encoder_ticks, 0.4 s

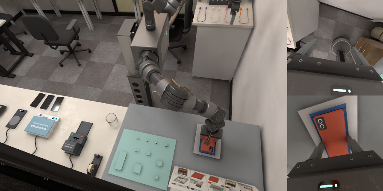R joints -52 131 18 94 -47 21 40, 492 -524 39, 0 -1 -100, -100 3 0, 73. L joints 139 23 -134 82 -78 46 136, 559 304 302, 0 0 -100, 0 -100 0, 110. Torso joints 718. Base. Camera 364 -984 1128, -26 52 -81, 96 25 -14
1452,3538,2254,3121,1510,2281,2501,73,3626,2313,523,2984,1166,2569,3600,110,718,0,0,2048

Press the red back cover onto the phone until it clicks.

1417,3538,2258,3103,1531,2279,2497,62,3622,2303,519,2970,1165,2574,3595,110,717,0,0,2048
